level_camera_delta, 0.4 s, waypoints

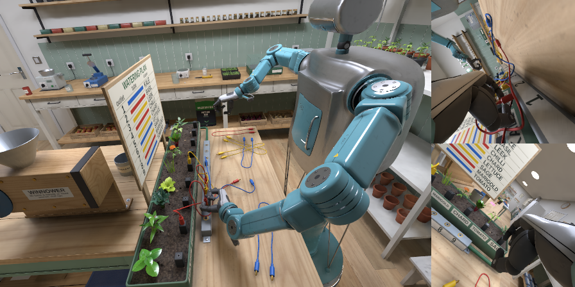R -2 476 1050, -36 93 -1, -93 -36 -3, 12, tips 17 28 106, 18 66 108, 6 44 74. L -87 588 537, -88 30 37, -37 8 -93, 10, tips 18 -29 106, 18 -63 108, 6 -45 66. Base. Camera 652, -4 54 84, 100 7 0

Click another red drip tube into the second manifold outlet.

R500500500500500500501t500499501i500500500m500500500 L503491498495502514499t500499500i499499500m500501508 B500500500
